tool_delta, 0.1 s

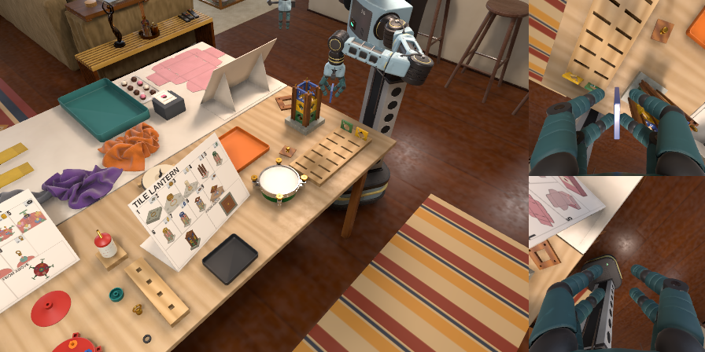R 96 882 1951, -1 100 0, 5 0 100, 36, tips 19 -26 131, 19 26 131, -19 26 131, -19 -25 131. L 275 897 1347, 0 100 -1, -97 0 23, 31, tips 19 24 131, 19 -24 131, -19 -9 127, -19 9 127. Base. Camera 1157, -1 72 69, 100 1 0

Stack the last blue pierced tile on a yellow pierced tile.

R500500500500500500501t500500500i500500500m500499500r500500500 L464553468500499541499t500501500i500500500m500515492r500485492 B500500500
